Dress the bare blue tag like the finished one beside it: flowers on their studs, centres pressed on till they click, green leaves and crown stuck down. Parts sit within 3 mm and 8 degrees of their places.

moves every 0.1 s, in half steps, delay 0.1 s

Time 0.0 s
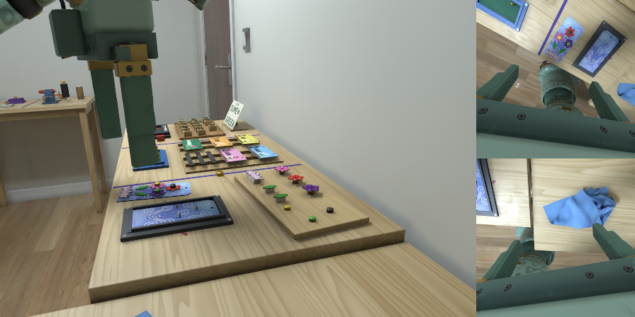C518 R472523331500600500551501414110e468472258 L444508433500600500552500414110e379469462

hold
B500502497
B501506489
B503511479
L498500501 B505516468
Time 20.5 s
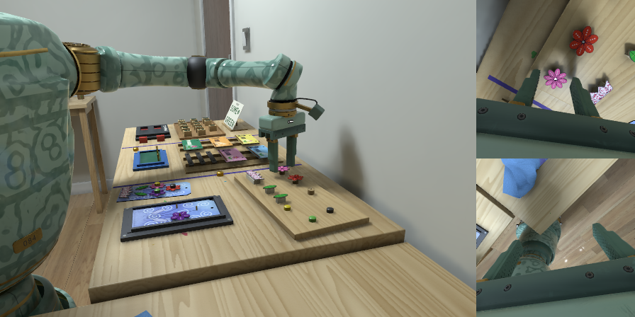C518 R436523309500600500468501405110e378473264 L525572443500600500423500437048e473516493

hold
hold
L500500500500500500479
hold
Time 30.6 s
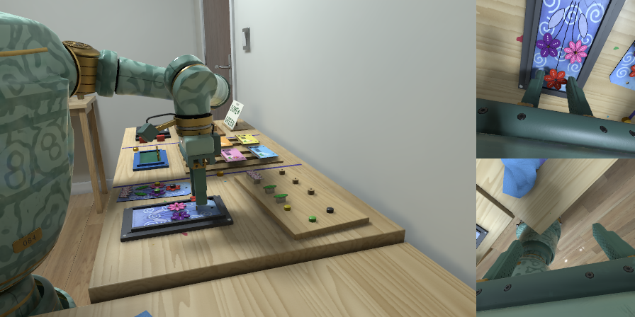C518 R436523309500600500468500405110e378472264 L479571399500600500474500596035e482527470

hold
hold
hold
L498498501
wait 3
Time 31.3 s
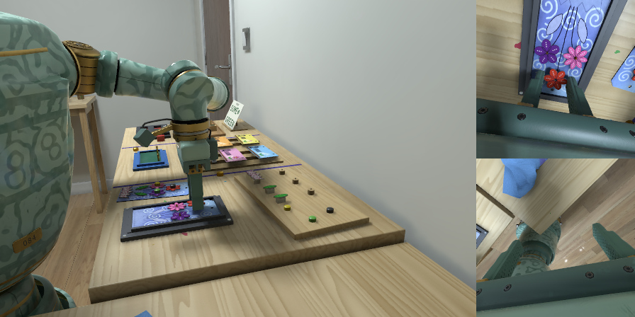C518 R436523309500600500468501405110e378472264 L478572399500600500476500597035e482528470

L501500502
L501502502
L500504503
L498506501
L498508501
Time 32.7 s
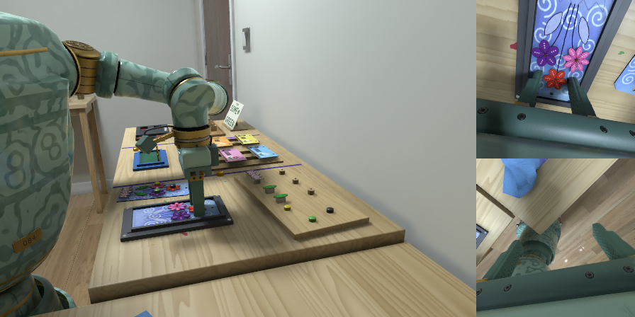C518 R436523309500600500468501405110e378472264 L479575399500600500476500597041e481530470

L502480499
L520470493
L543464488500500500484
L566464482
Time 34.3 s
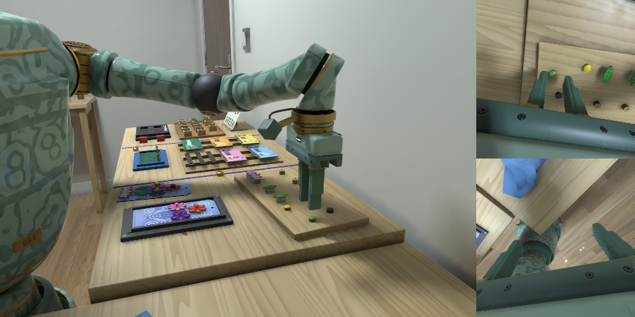C518 R436523309500600500468500405110e378472264 L530568384499600501476499597025e486525439

hold
L498500501
hold
hold
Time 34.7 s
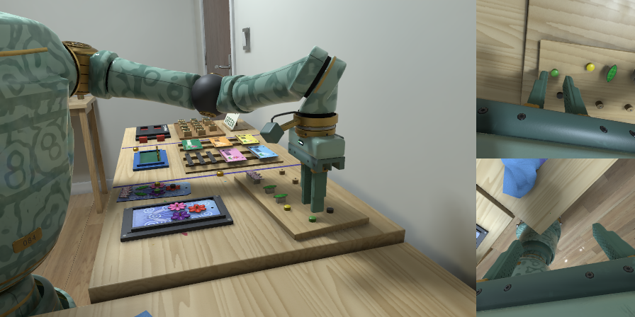C518 R436523309500600500468501405110e378472264 L530569384500600500476500597025e486525439

hold
L500512500
L503524500
L502526499
L500520500
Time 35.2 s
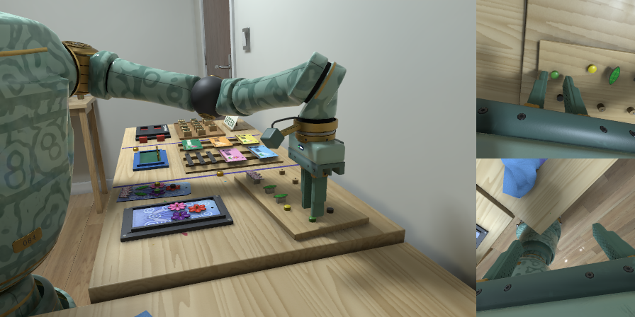C518 R436523309500600500468501405110e378472264 L531571384500600500476500597025e485527439

L498512501
hold
L498500501
L500500500499500498482
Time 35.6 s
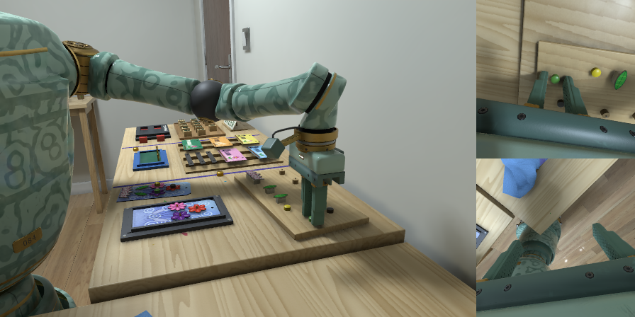C518 R436523309500600500468501405110e378472264 L531574384500600500476500597025e485528439

hold
hold
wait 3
L498490501
L494480502
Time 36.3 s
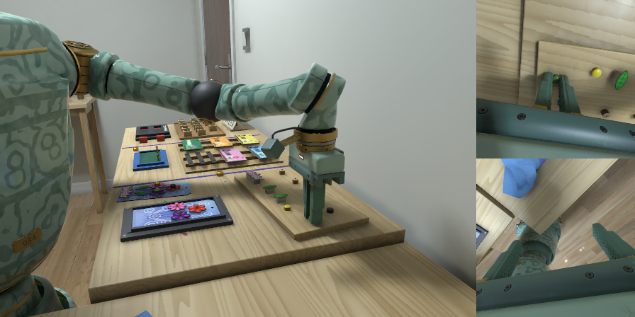C518 R436523309500600500468501405110e378472264 L531575384500600500476500597012e485529439

L474468504
L447462506
L422464512
L403474516
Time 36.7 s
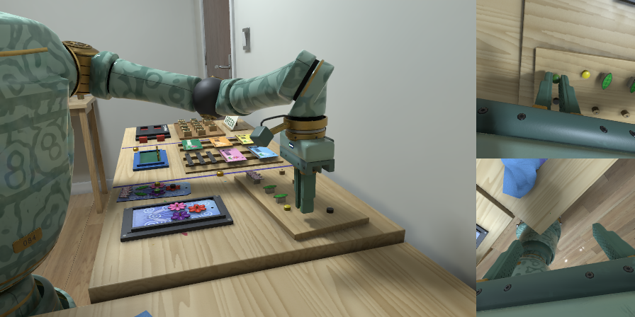C518 R436523309500600501468501405110e378472264 L523568385502600500476501597012e486526447

L394484517
L391492517501500504500
L391498517
L391502517
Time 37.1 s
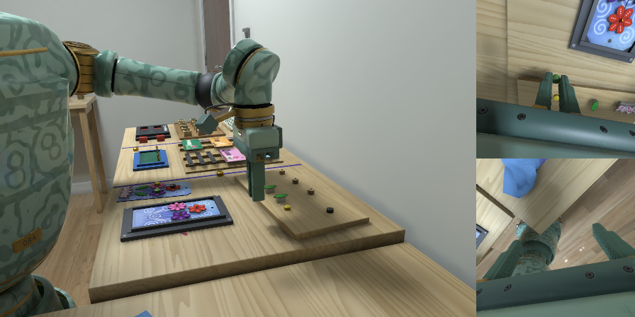C518 R436523309500600501468501405110e378472264 L504565388501600499476501597012e486525456

L394508514e497502520
L402514514e497508512
L417522511e497510507
L435524509e495514504
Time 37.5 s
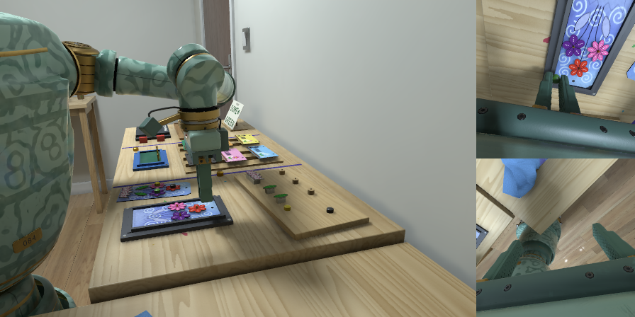C518 R436523309500600501468501405110e378473264 L481566391501600499476501597012e485525462

L460522506
L480518502
L491512501
hold
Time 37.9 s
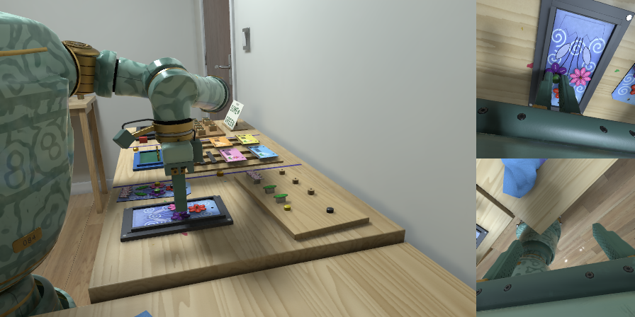C518 R436523309500600500468501405110e378472264 L472571392500600500476500597012e484528462

hold
hold
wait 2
L500502500
L500504500
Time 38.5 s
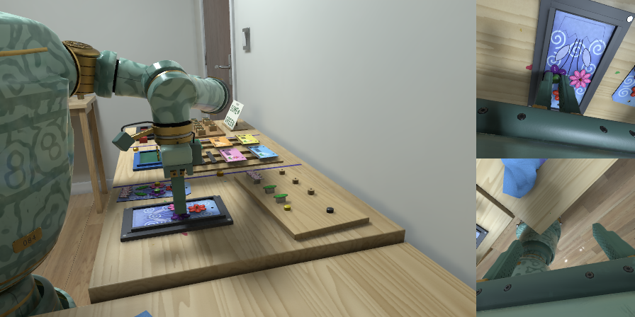C518 R436523309500600500468501405110e378472264 L472572392500600500476500597012e484528462

L500506500
L500508500
L498510501
L498510501
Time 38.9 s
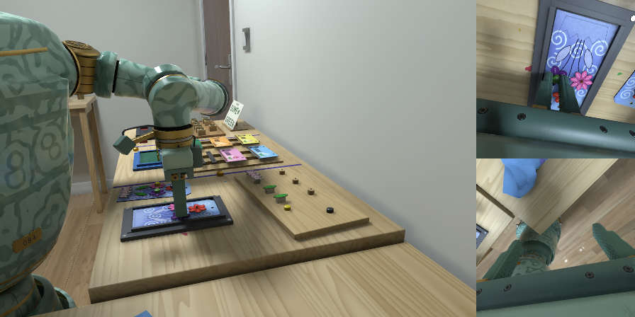C518 R436523309500600500468501405110e378472264 L472574392500600500476500597012e484529462

L498510501
L500512500
hold
hold
L500504500
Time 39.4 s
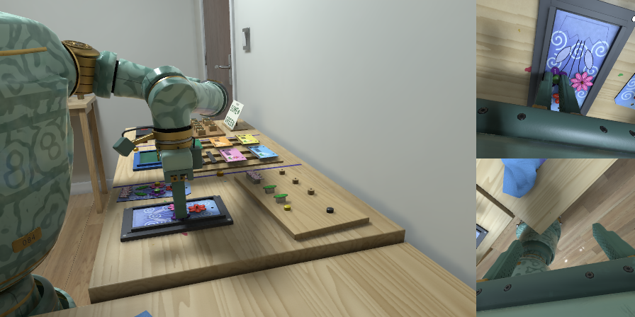C518 R435523309500600500468501405110e378472264 L472574392500600500476501597012e483530462

L498500501500500500510
L498498501500500500508
hold
L500498500
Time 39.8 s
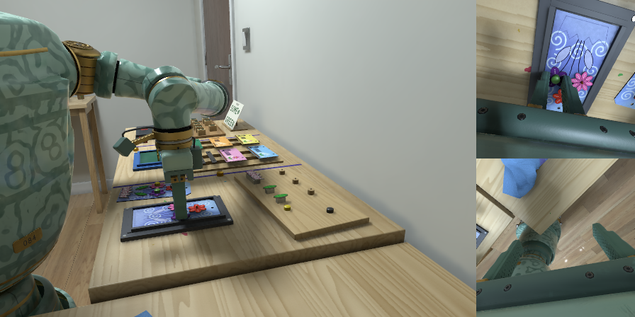C518 R436523309500600500468501405110e378472264 L472574392500600500476500597020e484530462

hold
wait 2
L498490501
L501480502500498500500
L518470502500484500500
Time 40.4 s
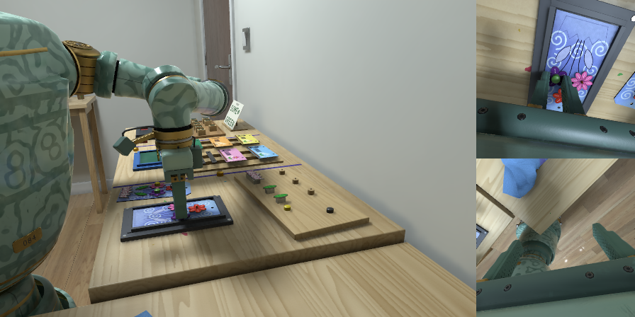C518 R436523309500600500468501405110e378472264 L472573392500600500476500597020e484529462

L540464504500472500505
L563466506500466500500
L581472506500466500500
L591480506500466500500e502488503
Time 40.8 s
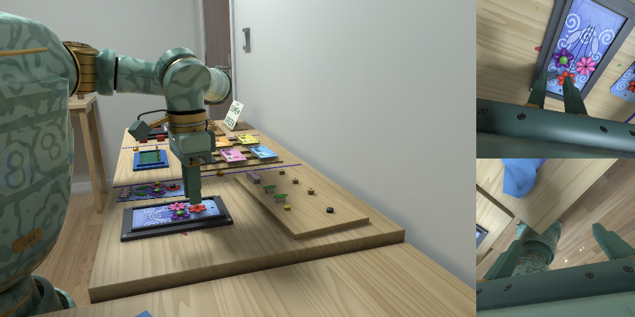C518 R436523309500600500468501405110e378472264 L480566393500600500459500591025e485522464

L591486506500466500500e502496499
L592494508500466500500
L592498508500466497500
L586506507500464497500
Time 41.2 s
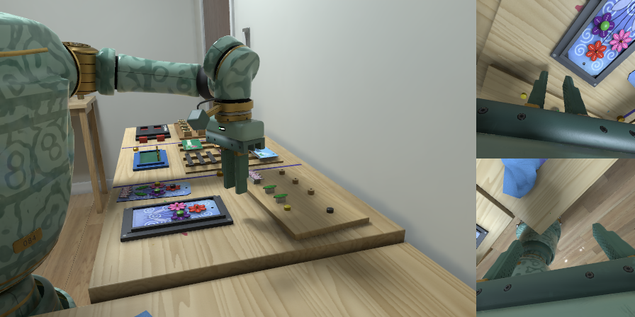C518 R436523309500600500468500405110e378472264 L503563394499600500435499576025e486520463

L578510506499466498500
L564516503499466498500
L547518503502466499500
L528518502502474499500
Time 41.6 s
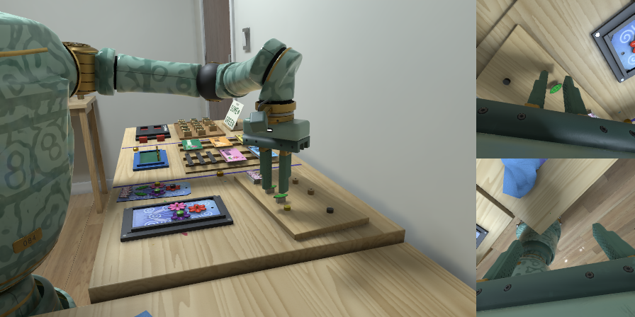C518 R436523309500600500468500405110e378472264 L517565395499600500419500558025e486520460

L516514501499484498500
L506508501499492498500
hold
hold
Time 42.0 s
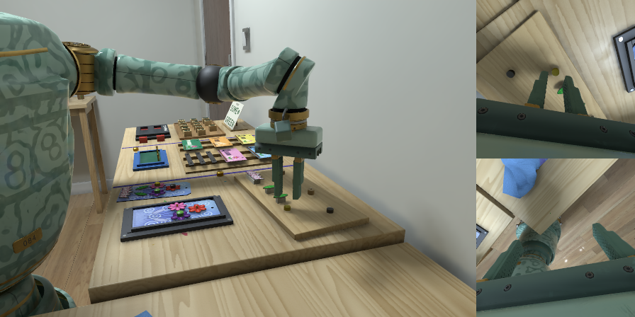C518 R436523309500600500468500405110e378472264 L522568396500600500411500546025e486521458

L499512498
L499526498
L497528500
L497520500
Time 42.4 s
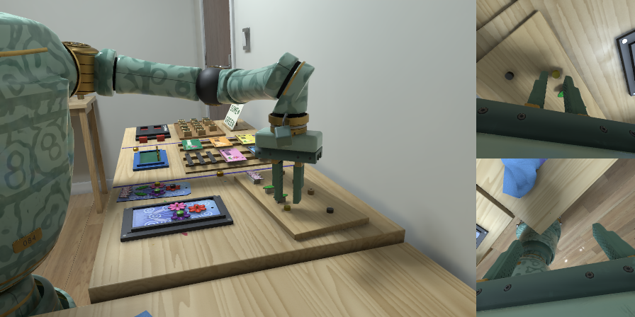C518 R436523309500600500468501405110e378472264 L522571395500600500411500546025e486523458

L500510500
L500504500
hold
L498500501
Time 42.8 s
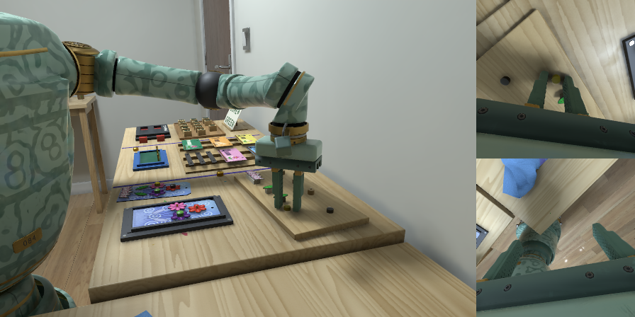C518 R436523309500600500468501405110e378472264 L521574395500600500411500546025e486525458

L498500501500500500482
hold
hold
hold
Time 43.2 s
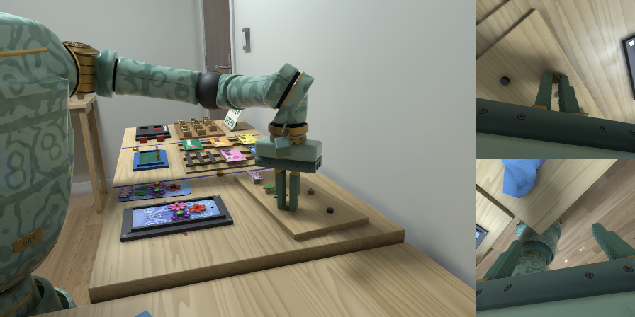C518 R436523309500600500468501405110e378472264 L521575395500600500411500546012e486525458

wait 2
L500490500
L496480501
L476468505
L453462507
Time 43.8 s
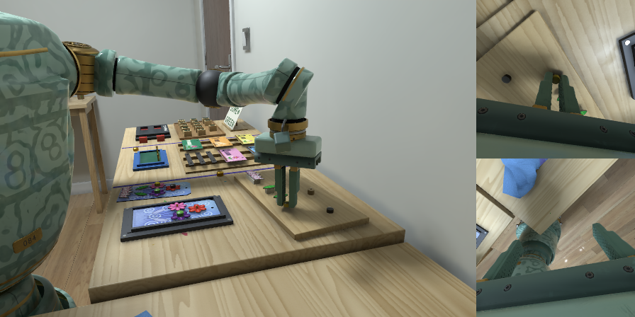C518 R436523309500600500468501405110e378472264 L521572396500600500411500546012e486524458

L430466509
L412474511
L403484513
L399490514
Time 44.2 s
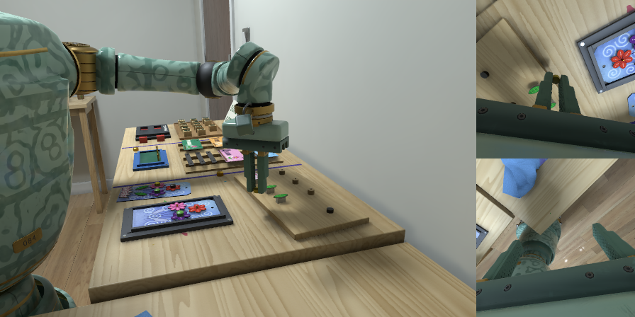C518 R436523309500600501468501405110e378472264 L502565398501600499411501546012e485518468

L399496514e493496525
L401502512
L405512512
L412516511
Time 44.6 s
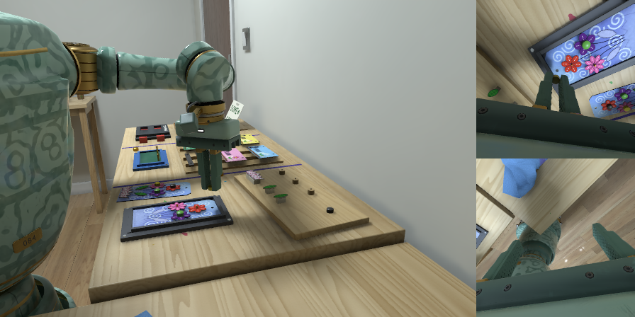C518 R436523309500600501468501405110e378472264 L481566400501600499411501546012e484517472

L428520510
L446524507
L466522505
L482518503
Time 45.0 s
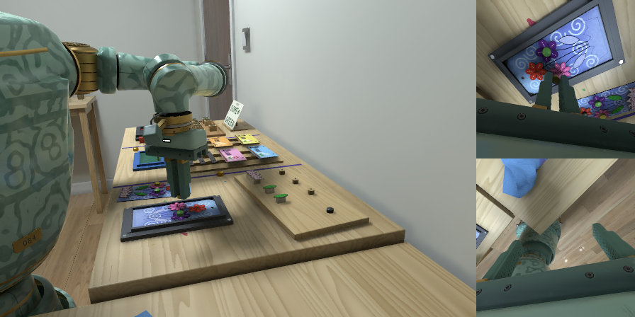C518 R436523309500600501468501405110e378472264 L469570402500600500411500546012e483520473

L493510500
hold
hold
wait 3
L498502501
